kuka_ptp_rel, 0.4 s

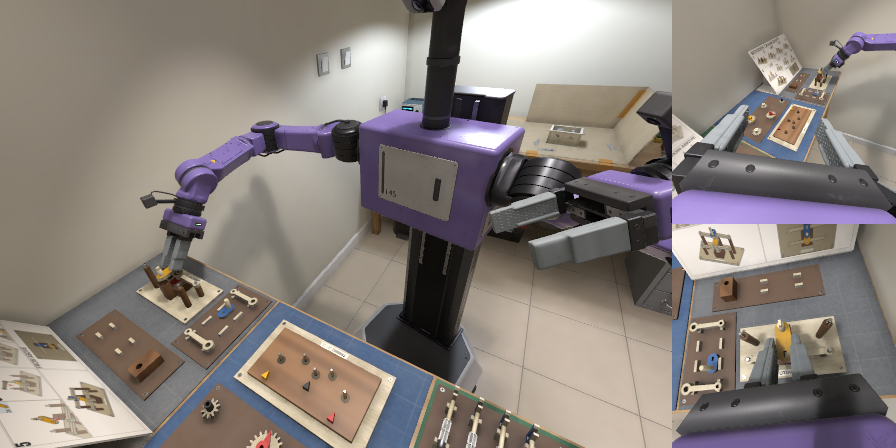R joints 83 76 99 106 59 62 3, 605 -349 84, 64 16 -75, 24 -97 0, 21. L joints 141 113 82 136 105 72 -52, 380 276 326, 65 -69 -32, -76 -57 -29, 94. Torso joints 649. Base. Camera 705 318 537, -57 -59 -57, -68 73 -7

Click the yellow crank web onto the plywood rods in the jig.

R: PTP_REL {A1 -0.47, A2 0.00, A3 -0.32, A4 -0.02, A5 -0.15, A6 -0.85, A7 0.43}
R: GRIP(0.3)
